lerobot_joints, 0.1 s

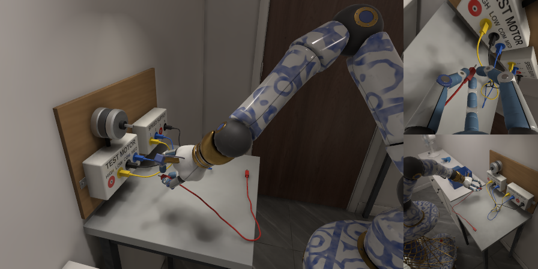R joints 33 38 66 125 66 -47 -9, 586 126 122, 74 -2 -68, 33 -87 38, 15, tips 0 -11 150, 18 10 147, -10 10 150. Torso joints 523. Camera 206 516 505, 52 -74 -43, -81 -58 2
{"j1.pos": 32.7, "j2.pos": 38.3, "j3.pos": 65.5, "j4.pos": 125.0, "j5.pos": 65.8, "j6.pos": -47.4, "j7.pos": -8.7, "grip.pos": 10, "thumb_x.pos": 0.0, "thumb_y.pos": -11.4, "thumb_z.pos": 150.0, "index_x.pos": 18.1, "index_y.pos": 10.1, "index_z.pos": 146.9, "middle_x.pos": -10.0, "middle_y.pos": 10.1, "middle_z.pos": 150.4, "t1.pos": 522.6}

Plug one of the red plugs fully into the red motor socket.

{"j1.pos": 31.0, "j2.pos": 40.2, "j3.pos": 65.5, "j4.pos": 121.1, "j5.pos": 64.8, "j6.pos": -41.3, "j7.pos": -16.2, "grip.pos": 0, "thumb_x.pos": 0.0, "thumb_y.pos": -2.9, "thumb_z.pos": 146.4, "index_x.pos": 18.1, "index_y.pos": 10.0, "index_z.pos": 146.9, "middle_x.pos": 1.0, "middle_y.pos": -3.2, "middle_z.pos": 143.3, "t1.pos": 522.5}
